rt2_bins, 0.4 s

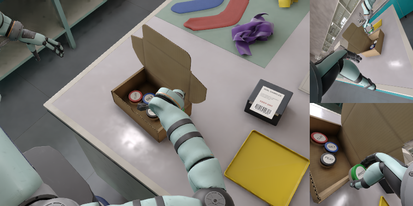R 534 -107 110, 3 2 -100, 92 39 4, 45, tips 13 7 104, 18 64 105, 3 66 105. L 358 320 193, 14 -14 -98, -69 69 -20, 78, tips 13 6 105, 17 -85 105, 4 -84 105. Base. Camera 140 -480 924, 37 44 -82, 71 -70 -6

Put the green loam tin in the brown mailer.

0 133 158 81 128 129 128 158 128 128 128 128 128 128 128 128 128 128 128 128 128 128 128 10 128 128 128 128 128 128 128 128 128 128 128 128
